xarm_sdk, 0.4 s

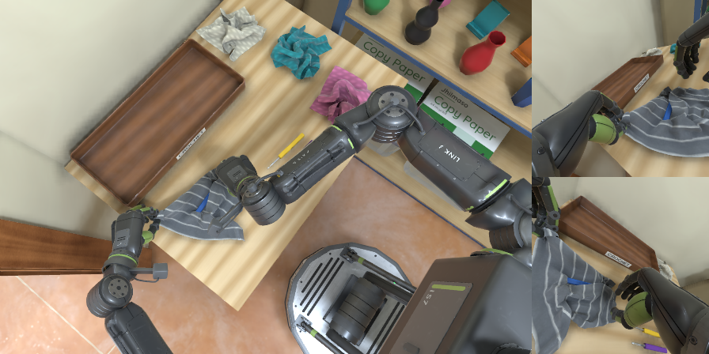R 553 -25 81, 2 -3 -100, 95 -30 3, 23, tips 15 28 124, 21 66 125, 4 66 125, -13 66 121, -27 68 109. L 650 153 70, 0 -40 -92, -77 59 -26, 0, tips 16 -44 122, 21 -57 125, 4 -54 124, -12 -52 122, -27 -54 109. Base. Camera 375 97 933, 14 -21 -97, -81 -59 1
right.set_servo_cartesian([553.2, -24.5, 81.2, 178.6, 1.2, 72.6])
right.set_gripper_position(207)
right.move_thumb(15.5, 27.9, 123.9)
right.move_index(21.1, 66.2, 125.1)
right.move_middle(3.7, 66.4, 124.7)
right.move_ring(-12.7, 66.1, 121.2)
right.move_little(-27.1, 67.9, 109.5)
left.set_servo_cartesian([649.7, 152.5, 69.9, -164.3, -17.8, -132.5])
left.set_gripper_position(0)
left.move_thumb(15.6, -43.7, 122.2)
left.move_index(21.1, -56.7, 125.2)
left.move_middle(4.2, -54.1, 123.9)
left.move_ring(-12.5, -51.7, 121.7)
left.move_little(-27.4, -53.5, 109.5)
base.move(0.0, 0.0, 0.0)

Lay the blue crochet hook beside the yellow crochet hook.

right.set_servo_cartesian([562.1, 3.3, 74.4, 179.7, -0.3, 70.2])
right.set_gripper_position(209)
right.move_thumb(15.5, 27.3, 123.9)
right.move_middle(3.7, 66.3, 124.8)
right.move_little(-28.0, 67.7, 109.4)
left.set_servo_cartesian([649.6, 152.4, 70.0, -164.3, -17.8, -132.5])
left.move_thumb(16.6, -51.3, 119.3)
left.move_index(20.2, -50.6, 122.6)
left.move_middle(4.3, -53.0, 123.4)
left.move_ring(-12.5, -52.5, 121.8)
base.move(0.0, -0.1, 0.0)
